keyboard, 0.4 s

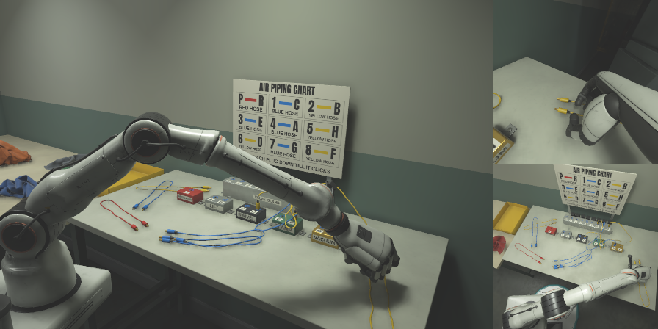R 345 567 875, 19 90 40, 91 -1 -41, 9, tips 24 45 155, 25 89 157, 9 62 106, -14 57 94, -31 55 85. Base. Camera 596, 0 30 95, 100 -1 0

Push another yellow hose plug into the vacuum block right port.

> d9 f10 w7 i4 q6 l1
